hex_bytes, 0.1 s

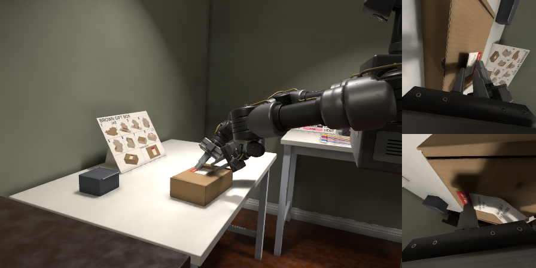R 2 376 1180, -61 72 -33, 77 44 -45, 0. L 74 361 1139, -71 58 41, -50 -82 29, 18. Base. Camera 476, 1 19 98, 100 -4 0

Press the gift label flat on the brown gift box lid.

800800800800800800FF38027FE776800800800D5D800800800
